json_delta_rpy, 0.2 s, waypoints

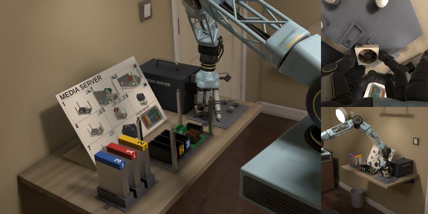R 732 -306 36, 5 13 -99, -80 60 4, 56, tips 0 -60 175, 30 128 154, 0 19 179, -30 -25 119. Base. Camera -202 776 796, 66 -59 -46, -70 -71 -8

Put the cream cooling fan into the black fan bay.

{"arm": {"position": {"x": -0.3, "y": 0.4, "z": -1.3}, "grip": 0.27, "thumb": {"thumb_x": 0.0, "thumb_y": 4.0, "thumb_z": 2.0}, "index": {"index_x": 0.0, "index_y": 0.1, "index_z": -0.1}, "middle": {"middle_x": 0.0, "middle_y": -1.5, "middle_z": 0.0}, "ring": {"ring_x": 0.0, "ring_y": -0.4, "ring_z": 0.6}}}
